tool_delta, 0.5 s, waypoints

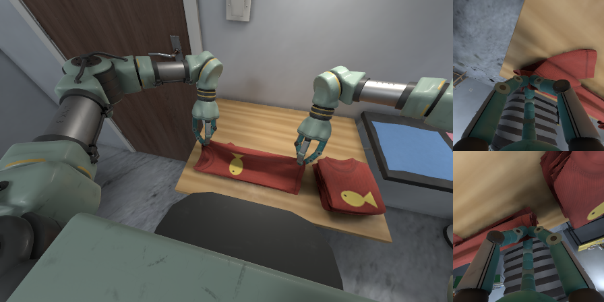R 256 462 300, -10 90 -41, 30 -37 -88, 2, tips 0 -10 146, 5 3 148, -11 5 147. L -82 463 388, -11 91 -41, 67 37 65, 2, tips 0 10 146, 4 -3 147, -11 -4 146. Base. Camera 1350, 0 81 59, 100 0 0

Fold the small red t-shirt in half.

R504494504500500500537t500529480i463479462m535481468 L503506503500500500533t500472481i466521464m534517471 B500500500
